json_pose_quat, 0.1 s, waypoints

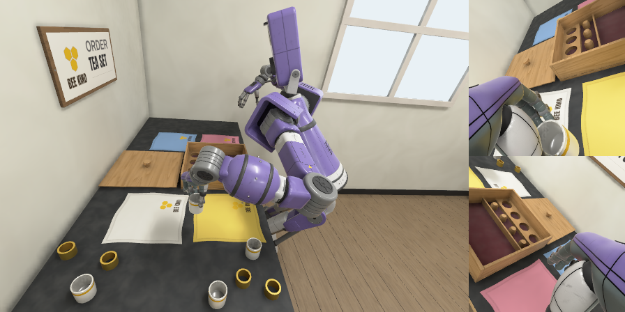R 365 -260 283, 0 0 -100, 53 85 0, 96, tips 15 -12 123, 21 106 124, 4 106 125, -13 107 122. L 210 489 168, 0 0 -100, -87 49 0, 43, tips 15 -16 124, 24 -73 125, 6 -74 125, -10 -44 55. Base. Camera -116 945 648, 36 -79 -49, -88 -46 10
{"right": {"position": [0.365, -0.260, 0.283], "rotation": [0.001, -0.276, -0.961, 0.000], "gripper": 0.096, "thumb": [0.015, -0.012, 0.123], "index": [0.021, 0.106, 0.124], "middle": [0.004, 0.106, 0.125], "ring": [-0.013, 0.107, 0.122]}, "left": {"position": [0.210, 0.489, 0.168], "rotation": [0.001, 0.505, -0.863, 0.000], "gripper": 0.043, "thumb": [0.015, -0.016, 0.124], "index": [0.024, -0.073, 0.125], "middle": [0.006, -0.074, 0.125], "ring": [-0.010, -0.044, 0.055]}, "base": [0.000, 0.000, 0.000]}

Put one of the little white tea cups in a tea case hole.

{"right": {"rotation": [-0.004, -0.278, -0.961, -0.004]}, "left": {"position": [0.240, 0.455, 0.167], "rotation": [0.001, 0.417, -0.909, 0.000], "gripper": 0.028, "thumb": [0.016, -0.034, 0.121], "index": [0.023, -0.065, 0.124], "middle": [0.006, -0.065, 0.123], "ring": [-0.010, -0.044, 0.056]}}
